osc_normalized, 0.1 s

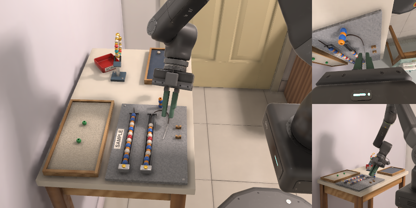R 457 -66 44, 12 62 -78, -98 19 0, 10. Base. Camera 443 575 637, 6 -75 -66, -100 -7 0

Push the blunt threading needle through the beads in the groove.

[0.000, 0.001, -0.043, 0.042, 0.002, 0.005, 0.82, 0.000, 0.000, 0.000]
